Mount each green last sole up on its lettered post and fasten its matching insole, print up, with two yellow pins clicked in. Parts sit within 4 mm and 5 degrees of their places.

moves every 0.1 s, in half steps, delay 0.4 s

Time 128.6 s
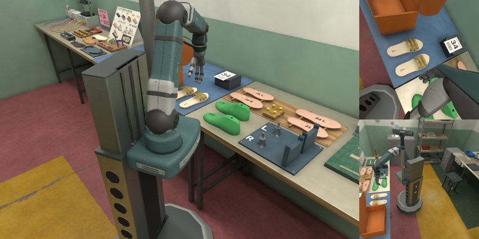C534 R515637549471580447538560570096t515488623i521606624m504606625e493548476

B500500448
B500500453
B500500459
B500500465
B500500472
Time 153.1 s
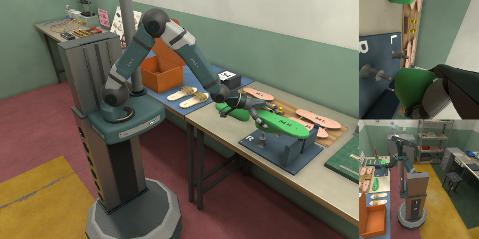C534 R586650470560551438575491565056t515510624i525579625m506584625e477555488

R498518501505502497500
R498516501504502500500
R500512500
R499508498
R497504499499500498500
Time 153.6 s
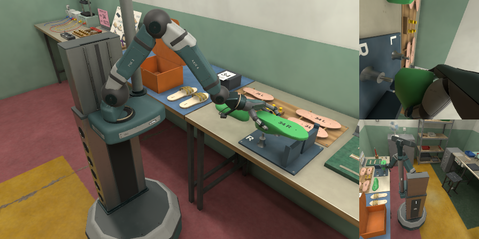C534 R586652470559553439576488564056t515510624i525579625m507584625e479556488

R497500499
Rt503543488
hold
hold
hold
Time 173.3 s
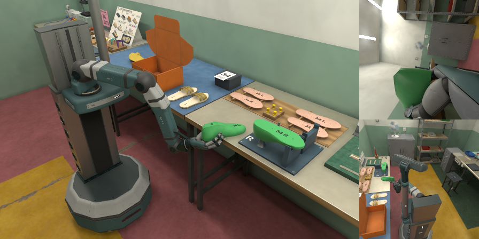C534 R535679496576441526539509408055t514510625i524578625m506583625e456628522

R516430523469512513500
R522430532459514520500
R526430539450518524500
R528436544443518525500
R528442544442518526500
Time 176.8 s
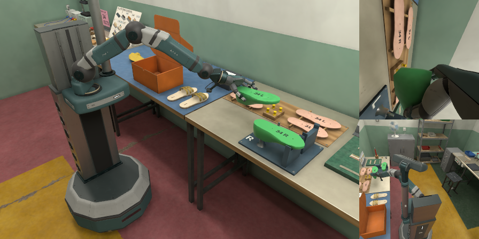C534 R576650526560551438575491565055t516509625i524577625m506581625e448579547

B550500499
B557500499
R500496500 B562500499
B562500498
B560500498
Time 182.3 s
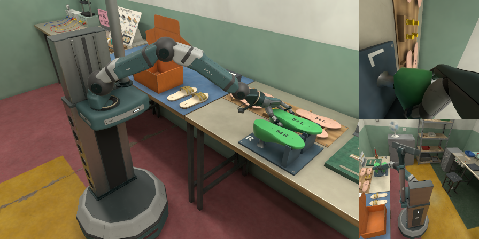C534 R609662489555558439577493563055t515509625i524577625m507582626e483586510

R499500498t500533493i498484497m500485496
R499498498t499512499i499494499m500495499
Rt500499500i500501500m500501500
Rt500497500i500503500m500503500
Rt500495500i500504500m500505500
Rt499488499i500517500m500515500
Rt499490500m500511500
R498494501t499495500i500510500m500505500
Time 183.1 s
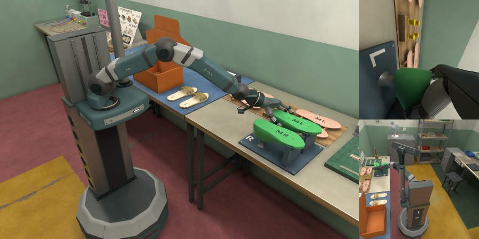C534 R608662489555557439577493563059t516507625i524579625m507583626e483587510

R495486504t500502500i500501499
R491472509
R489464514501498502500
R484460526504498503500
R476462538508498503500t500499500i500501500m500501499
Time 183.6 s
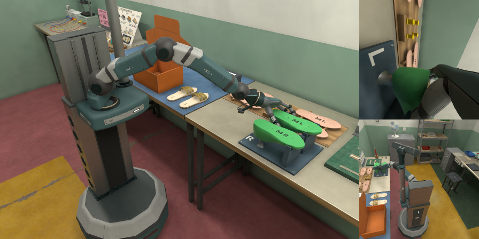C534 R608661489555557439577493563084t515496624i524595626m507595626e483586510

R469472555513498505500
R465486570517498507500
R461502585520498510500
R458514596524500513500
R457520603525500515500
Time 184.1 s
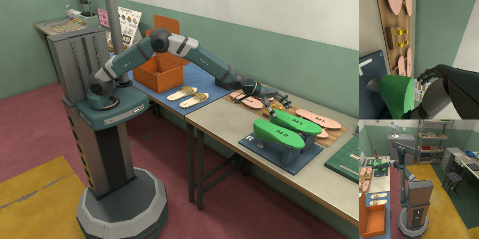C534 R604652496555561442577491564080t515499624i524594625m507594625e478578512

R457522608524500517500
R455524609524500517500
R454522611524500517500
R456522610522500518500
R456524610520500519500
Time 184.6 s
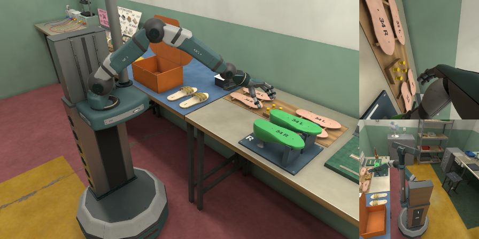C534 R594654518549575455577487562082t515498624i524595625m507595625e472570520

R458524605519500517500
R459522602517502516500
R465518588514502515500
R471514572511502513500
R479510553509502509500
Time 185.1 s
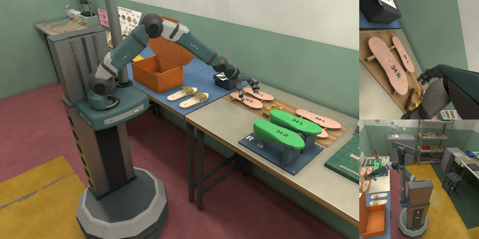C534 R581662551535590474580487559082t515498624i524595625m507595625e470568530

R485506534505500506500
R493504517
hold
hold
hold
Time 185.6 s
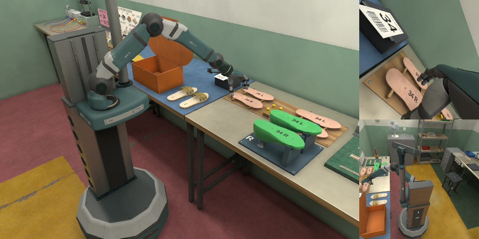C534 R573666570524596484582489557082t515498624i524595625m507595625e469569537

hold
hold
R501500502
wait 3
B504500500
B515500500
B531500500
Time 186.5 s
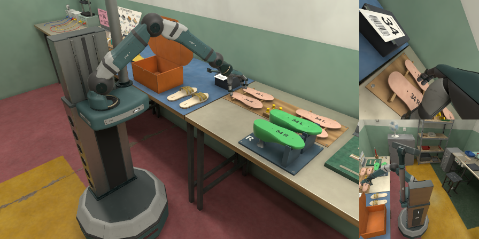C534 R573667571523596484582490557082t515498624i524595625m507595625e469569538

B545500500
B553500500
B555500500
B553500500
B545500500
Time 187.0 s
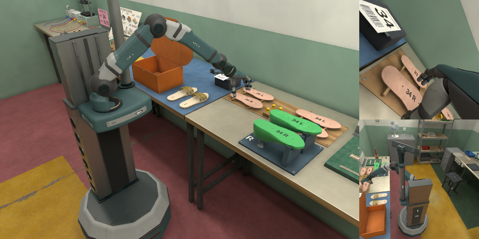C534 R578667565523596484582490557082t515498624i524595625m507595625e473569533

B532500500
B517500500
hold
hold
hold
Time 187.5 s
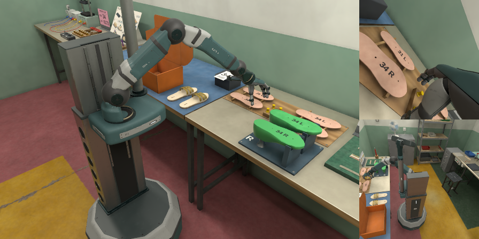C534 R595667545523596484582490557082t515498624i524595625m507595625e491569512

hold
hold
hold
R495500509501500502500
R490500520504500503500
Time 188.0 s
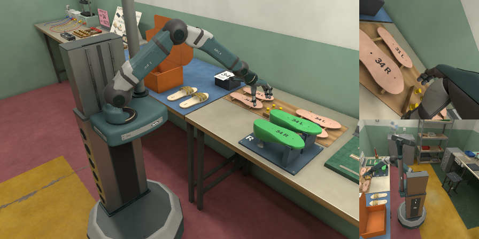C534 R597667542523596484582490557082t515498624i524595625m507595625e493569509

R485498538505502506500
R479498553507502510500
R471502568509502514500
R467504578509502514500
R470510575509502514500
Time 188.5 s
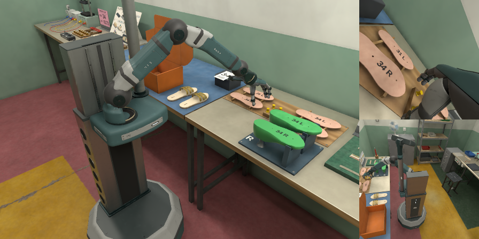C534 R596667545521597485582490557082t515498624i524595625m507595625e493569510

R473516564506502513500
R480520545504502509500
R488518530503502505500
R493516517
R496514506
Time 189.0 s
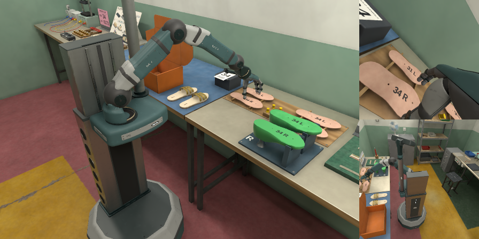C534 R589668562511599492584495555082t515498624i524595625m507595625e492571516

hold
hold
R500500500
R500500500500500500500
hold
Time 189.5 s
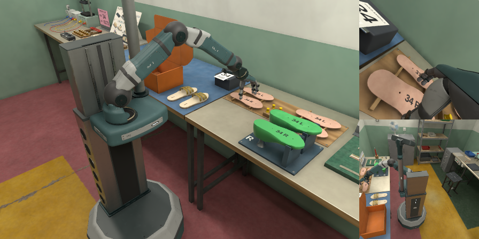C534 R586673569506600494584498554082t515498624i524595625m507595625e493574520

R499504498
R499508498
R500514500
R498520501
R498522501
R500518500
R500512500
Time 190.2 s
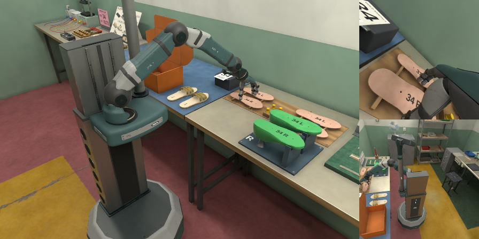C534 R586674569506600494584498554082t515498624i524595625m507595625e493575520

R499508498
hold
R500502500
Rt500506500i500493500m500494500
hold
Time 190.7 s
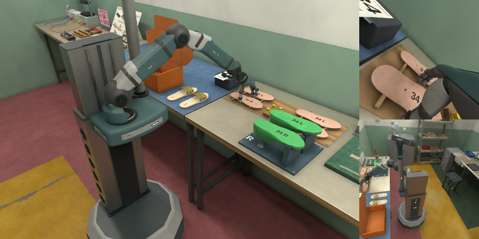C534 R586679569506600494584498554082t515498624i524595625m507595625e495577521

Ri500493500
Ri500494500m500499500
Rt499500500i500493500
Ri500494500
Rt500504500i499499500m500498500
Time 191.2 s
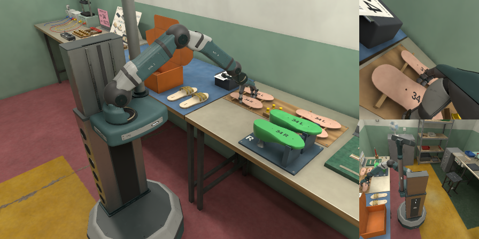C534 R586679569506600494584498554072t516503624i524589625m507591625e495577521

Rt501508500i499499500m500497500
hold
R500492500i500497500
R497486499
R492476497
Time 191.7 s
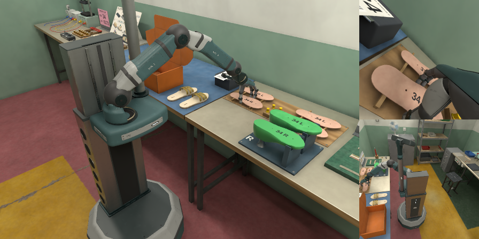C534 R586679569506600494584498554070t515502624i524584625m507590625e495577521

R487470495
R473460491
R460456486
R444454481
R430456476501500502500
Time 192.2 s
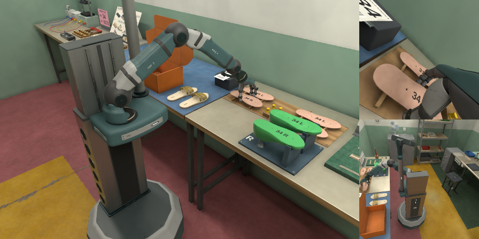C534 R585677569506600494584498554069t516504624i524585625m507590625e494575521

R422458473
R417458471501498502500
R415460472
R413460471
R415460472
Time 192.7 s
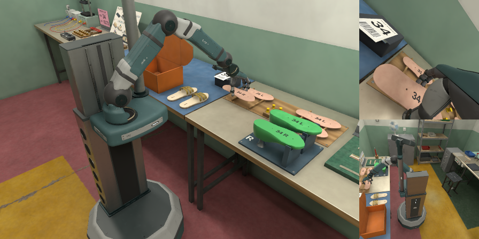C534 R571664564506600495584498554069t516504624i524585625m507590625e483563516

R421462474499498503500
R433470477499498503500
R447476482
R461482488
R475488494501500502500
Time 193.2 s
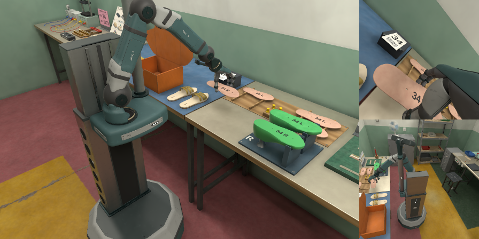C534 R548654557506600496583497555069t516504624i524585625m507590625e464548507

R488494497
hold
hold
hold
B502500500
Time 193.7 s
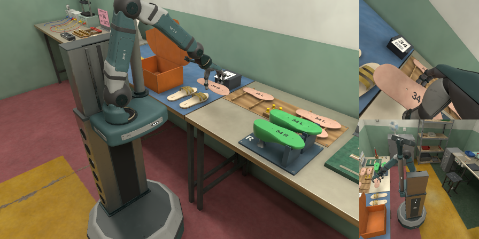C534 R537649553505600497583498556069t516504624i524585625m507590625e452543501

B509500500
B518500500
B528500500
B537500500
B546500499
B553500499
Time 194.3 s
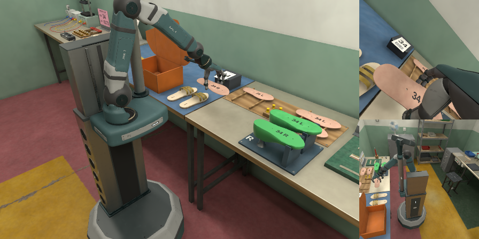C534 R538648552505600496583498556069t516504624i524585625m507590625e453543500

B559500499
B564500500
B568500500
B569500500
B569500499
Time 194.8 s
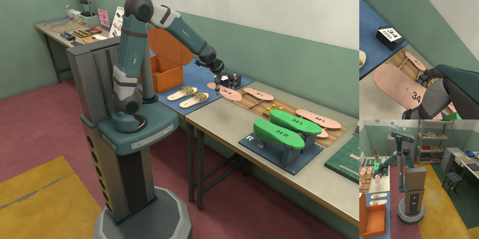C534 R552649536504600496583498555069t516504624i524585625m507590625e466543484

B569500499
B567500500
B563500500
B558500500
B552500499
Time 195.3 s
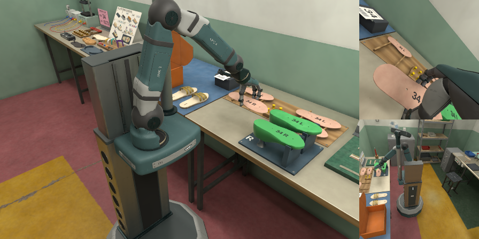C534 R575649508504600496583498555069t516504624i524585625m507590625e490543456

B545500499
B537500500
B528500500
B518500500
B508500500
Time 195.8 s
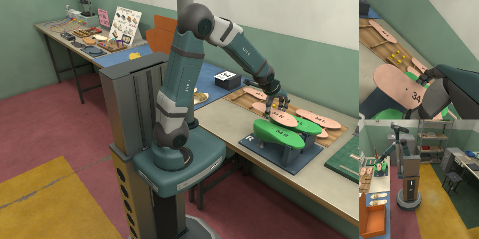C534 R596649483504600497583498555069t516504624i524585625m507590625e511543431

hold
hold
R492500493 B500500500
R482502482500502500500
R465504470502502499500
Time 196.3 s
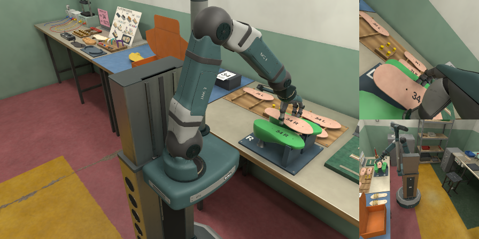C534 R605649473504600497583498555069t516504624i524585625m507590625e519543421

R456508464501502497500
R457514463
R466518467500502500500
R479520479500502500500
R488520490
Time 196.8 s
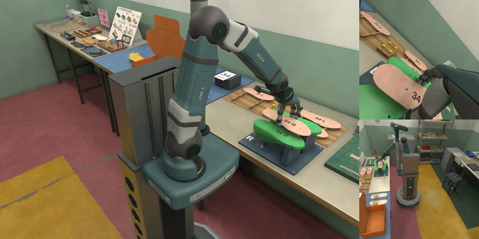C534 R602649471504600497584498554069t516504624i524585625m507590625e516542419

R496514497
R499508498
R502504499
hold
R500500500
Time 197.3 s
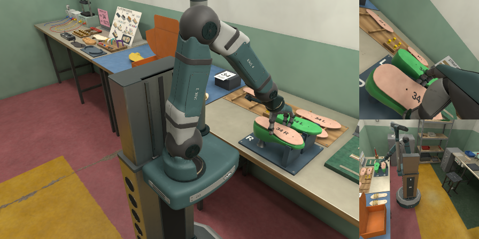C534 R593653463506600497585496553069t516504624i524585625m507590625e511541416

hold
Rt499504500i500498500m499498500
Rt500501500i500499500m500499500
R500498500t500499500i500501500m500501500
R500496500t500497500i500503500m500503500
R500496500t500495500i500505500m500506500
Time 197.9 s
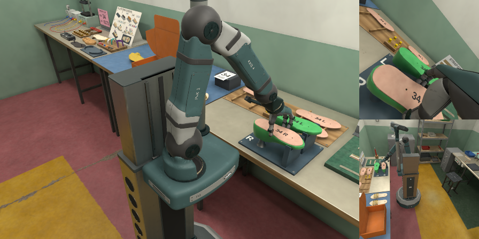C534 R593655463506600497585497553069t516503624i524585625m506590625e512541417

R502492499t500495500i500509500m500506500
R504486503t500498500m500502500
R512480510500498500500
R522476518i500502500
R538472533500498500500
R552470544500496500500
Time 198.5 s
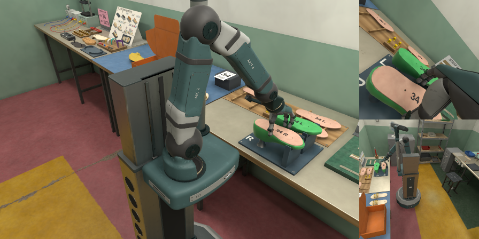C534 R593653463506600497585497553081t515498624i524592625m507596625e511541416

R567470556500496500500
R576474565500496500500
R581482570500496500500
R583488571502496499500
R583498571
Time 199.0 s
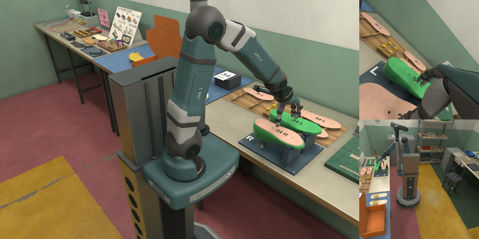C534 R601647469506600497584497555082t515498624i524595625m507595625e515542418

R581510570502496499500
R577526567
R575540563
R575552563501498497500
R574558562501496497500
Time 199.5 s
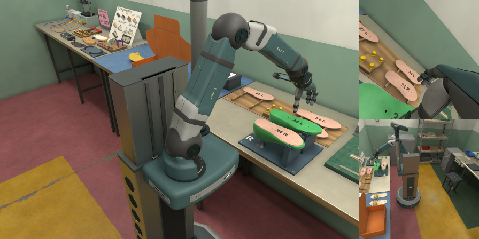C534 R625643489505600497582498558082t515498624i524595625m507595625e532549430

R572560561
R568560558
R558560550502498499500
R547556542
R535548530
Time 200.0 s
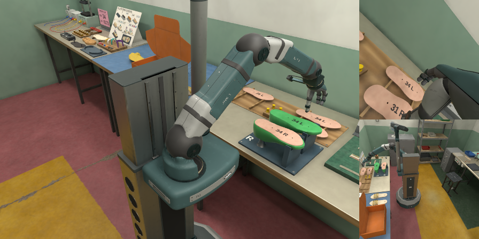C534 R645655506505600496580498560082t515498624i524595625m507595625e551566443

R522538518
R511526508
R504516503
R500508500
hold
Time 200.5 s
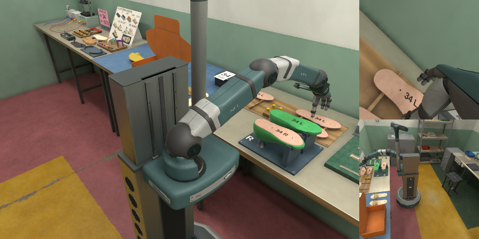C534 R659670517505600496580498561082t515498624i524595625m507595625e564589452

hold
hold
R500502500
R502508499
R502514499
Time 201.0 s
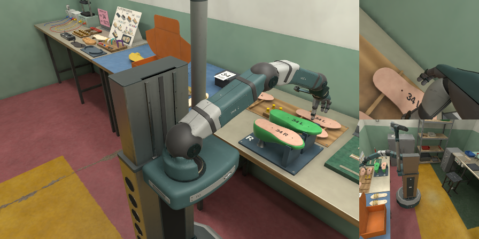C534 R659673518505600497580498561082t515498624i524595625m507595625e566593453

R500518500
R500520500
R499518498
R499512498
R500508500
R500504500
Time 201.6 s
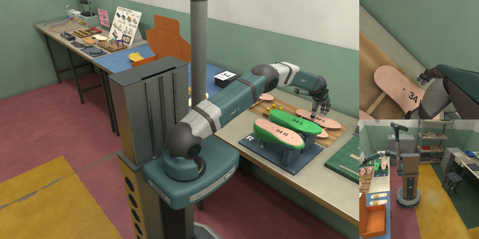C534 R660676518505600497580498561082t515498624i524595625m507595625e566595453

hold
Rt500508500i500494500m500495500
hold
Ri500494500m500495500
Ri500494500m500499500
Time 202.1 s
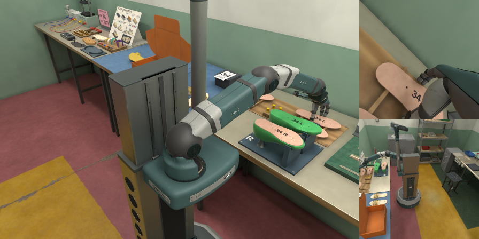C534 R660679518505600497580498561082t515498624i524595625m507595625e567597454

Rt500501500i500494500
Ri500494500
Rt500506500i500499500m500498500
Rt500509500i499499500m500497500
hold
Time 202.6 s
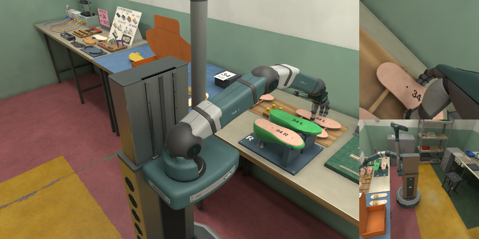C534 R660679518505600497580498561070t516505624i524587625m507592625e567596454

R500494500i499497500
R500486500
R496476497
R492468493
R483456488500498500500
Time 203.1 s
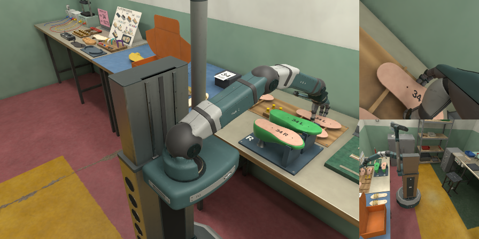C534 R660679518505600497580498561068t515506624i524587625m507591625e567596454

R475448481497498499500
R465442473497496499500
R457442466
R449442460
R446442457498498501500
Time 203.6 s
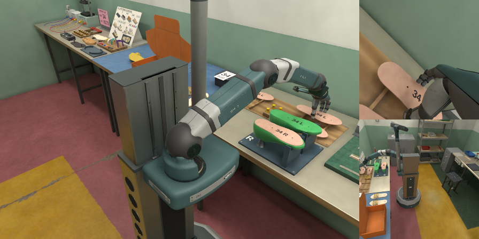C534 R658672516506600497579497561068t515506624i524587625m507591625e565590452

R445444456
R442450455498500501500
R441462453
R444474454
R451486459
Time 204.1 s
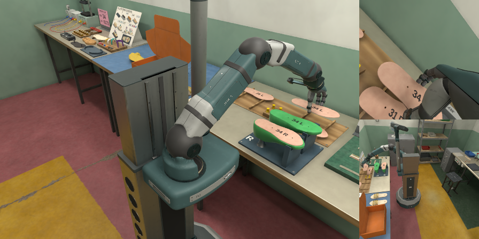C534 R645656506507600495578497563068t515506624i524587625m507591625e554570445

R461496466500502500500
R473502476
R481502483
R489502492
hold
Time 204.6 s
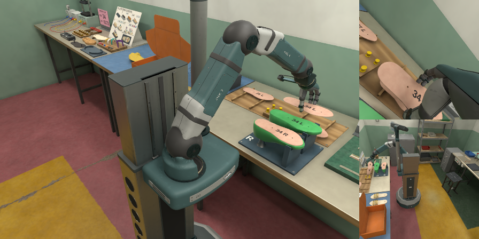C534 R630648495507600495578497562068t515506624i524587625m507591625e541555436

hold
R495500494
R484500486
R472502474
R464504467
R460506464500502500500
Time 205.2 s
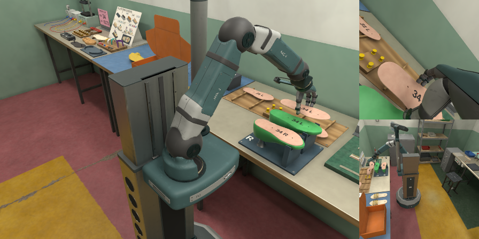C534 R627649492507600495579497562068t515506624i524587625m507591625e537553433

R461510466
R469514473
R481518483
R491518491500500500500
R496514495
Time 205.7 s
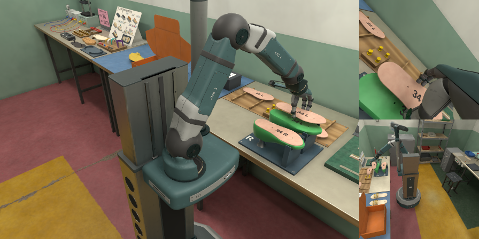C534 R619650485508600495579497561068t515506624i524587625m507591625e532549429

R498510496
R500506500
R500504500
hold
hold
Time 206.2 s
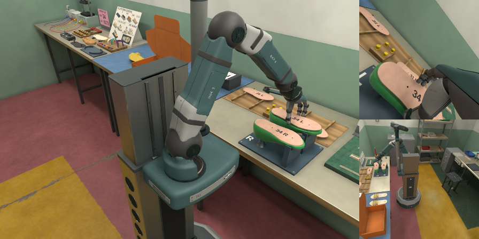C534 R614654481508600495580497561068t515506624i524587625m507591625e530548428

hold
R500498500t500503500i500498500m500498500
Rt500501500i500501500m500499500
R500496500t500498500i500502500m500502500
R500496500t500496500i500504500m500505500
R501490502t500492500i500507500m500507500
R500486504500498500500t500494500i500505500m500503500
R502478517500496500500t500497500m500499500
